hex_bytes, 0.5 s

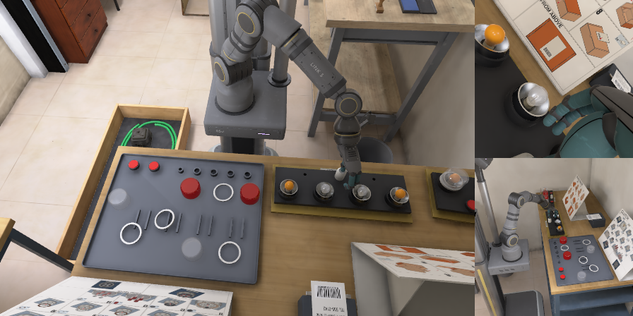R 283 778 446, 1 100 2, 12 2 -99, 36, tips 12 14 105, 20 63 106, 5 63 105. Base. Camera 1735, -2 83 55, 100 3 0

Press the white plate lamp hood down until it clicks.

8037267A2800800800A0880280C7FD800800800800800800800800800
